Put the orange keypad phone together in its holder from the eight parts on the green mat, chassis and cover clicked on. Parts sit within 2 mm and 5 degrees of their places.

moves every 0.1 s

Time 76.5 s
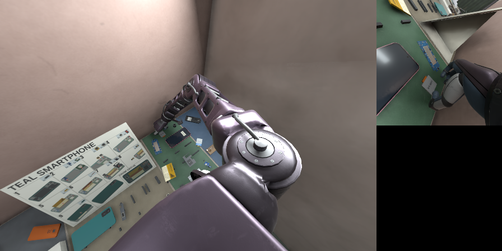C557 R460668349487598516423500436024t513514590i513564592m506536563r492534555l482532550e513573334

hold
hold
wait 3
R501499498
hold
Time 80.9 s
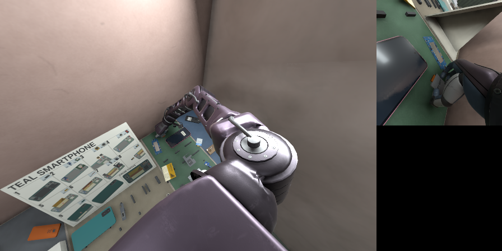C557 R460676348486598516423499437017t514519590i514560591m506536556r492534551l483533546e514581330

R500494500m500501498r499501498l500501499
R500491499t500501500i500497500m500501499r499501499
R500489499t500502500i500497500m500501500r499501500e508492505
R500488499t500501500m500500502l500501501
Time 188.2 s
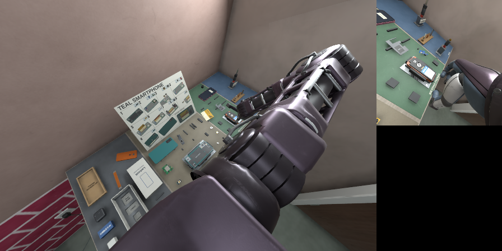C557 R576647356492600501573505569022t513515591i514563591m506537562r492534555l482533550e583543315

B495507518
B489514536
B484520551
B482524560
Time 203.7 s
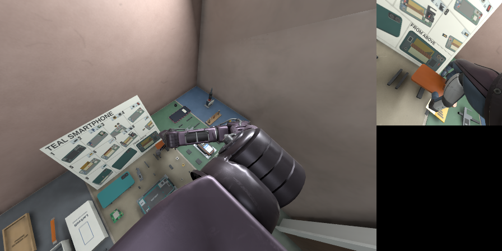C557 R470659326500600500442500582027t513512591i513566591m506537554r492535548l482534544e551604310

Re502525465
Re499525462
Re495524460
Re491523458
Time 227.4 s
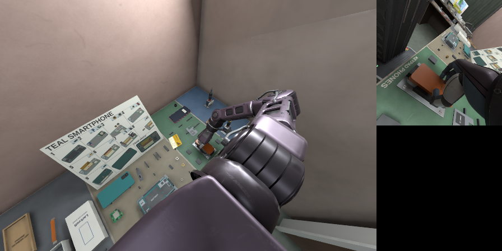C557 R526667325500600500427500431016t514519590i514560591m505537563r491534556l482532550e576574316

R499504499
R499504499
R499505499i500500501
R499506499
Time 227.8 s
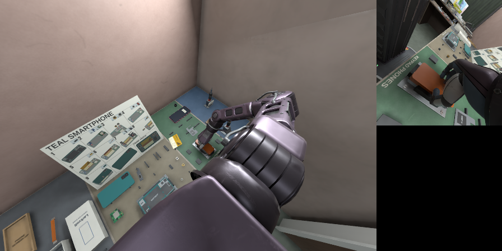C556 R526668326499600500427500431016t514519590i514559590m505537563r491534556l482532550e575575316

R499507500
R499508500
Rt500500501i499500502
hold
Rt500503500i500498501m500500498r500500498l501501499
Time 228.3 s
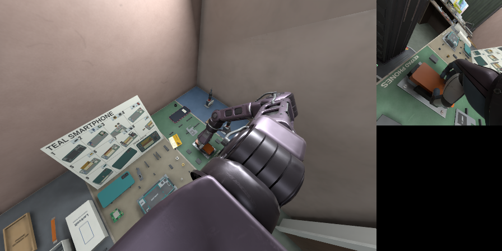C556 R526668326499600500427500431016t514519589i514559590m505537563r491534556l482532550e575576317

Rt500504500i500497500m500500497l501500498
Rr500500497
R500506500m500500497l501500498
R500505499i500498501m500500497r500500498l501500498
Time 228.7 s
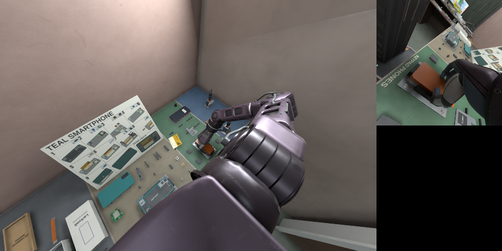C556 R526668326499600500427500431014t514521589i514558589m505537559r492534553l483533547e575576317

R500502499
R500498499m500500497r500500498l500500498
R500493499t501501501r500500498
R499490499t501499501i500500501r500501498l500501499
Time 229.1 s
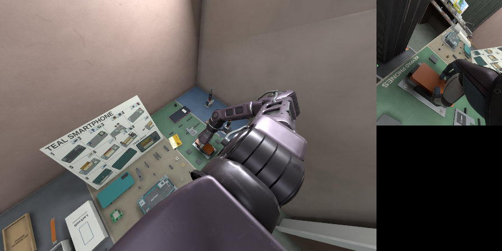C557 R526666325500600500427500431011t514523590i515556590m505537556r492534551l482533545e576574316

R498492499t500496501i499503501m500500505r500500504l500500504
hold
Rm500500505
Rm500500503r500500502
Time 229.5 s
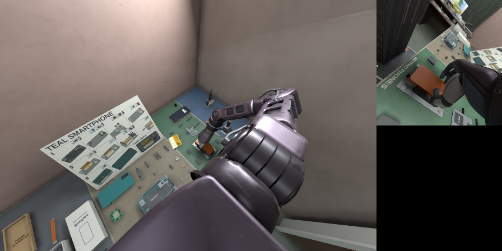C557 R526665325500600500427500431016t514519590i514559591m505537561r492534555l482533549e576573316

Rl500500501
R499495499t499491501i499511501
R499484498502500500500t499485508i498519512
R500472493506500500500t499482512i499522514
R501462484514500499500t502483512
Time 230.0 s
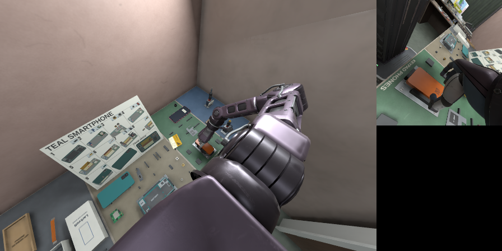C557 R526659324500600504427502431038t513506598i512578602m505536562r492534555l482533550e578566317

R500460478518500499500t501490507
R499468479516500500500t499496502
R498476484512500501500t498499500
R499481487510500501500
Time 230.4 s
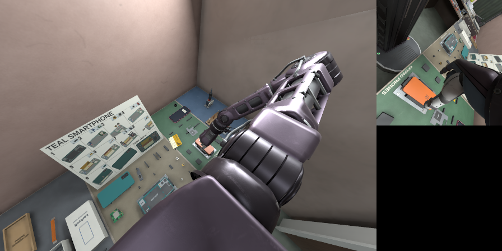C556 R527646318500597526427518434051t513497605i513583605m505536562r492534555l482533550e580546319

R498481487509500500500
R498481485508500500500
R497483486506500500500
R498491492
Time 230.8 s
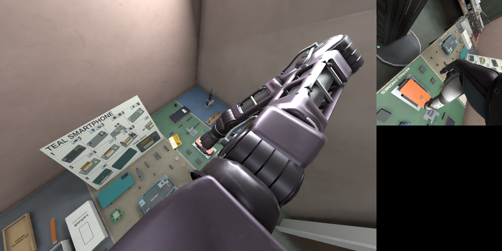C557 R526638313500593536427525436052t512496604i513583605m505536562r492534555l482533550e581538317

R499497497501500500500
hold
hold
hold
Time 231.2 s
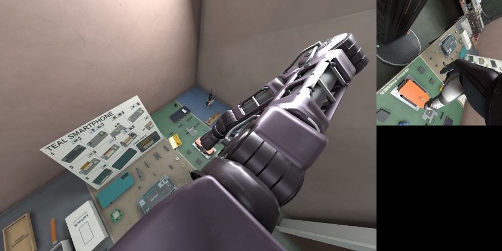C557 R526638313500593537427525436052t512496604i513583605m505536562r492534555l482533550e581538316

hold
hold
hold
hold
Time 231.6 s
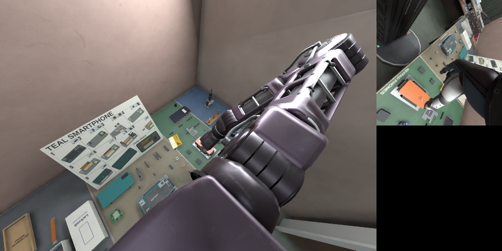C557 R526638313500593537427525436052t512496604i513583605m505536562r492534555l482533550e581538316

hold
hold
hold
hold
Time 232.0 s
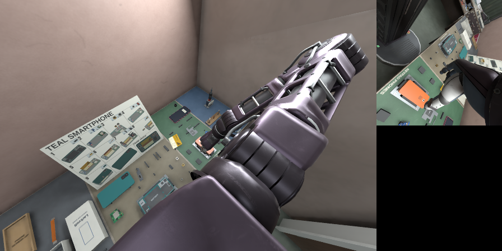C557 R526638313500593537427525436052t512496604i513583605m505536562r492534555l482533550e581538316

done
